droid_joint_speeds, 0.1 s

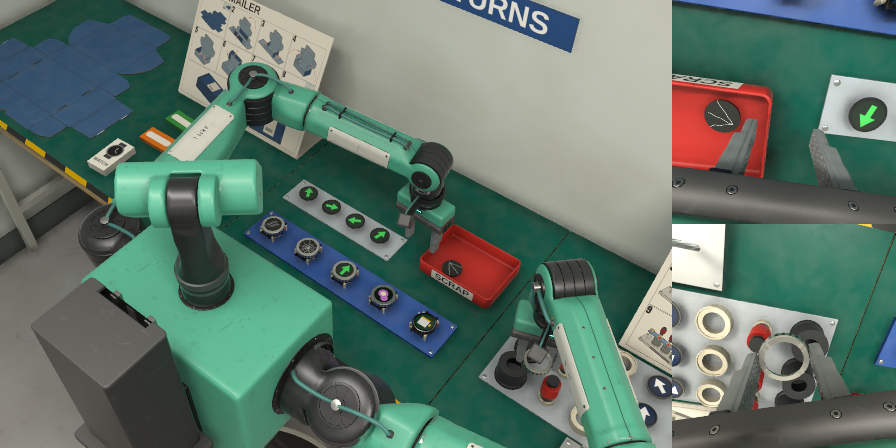R joints 120 85 -109 130 -80 97 -155, 398 -402 133, 0 1 -100, -34 94 1, 49. L joints 98 9 -100 90 97 -81 76, 557 -64 60, 1 1 -100, 7 100 1, 53. Torso joints 511. Base. Camera -328 -562 1226, 52 42 -74, 62 -78 -2

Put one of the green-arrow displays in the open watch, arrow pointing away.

[0.01, 0.00, 0.00, -0.01, 0.01, 0.01, 0.00, 0.65, 0.04, 0.55, -0.05, 0.47, 0.02, 0.01, -0.16, 0.52, -0.004, 0.000, 0.000, 0.00]
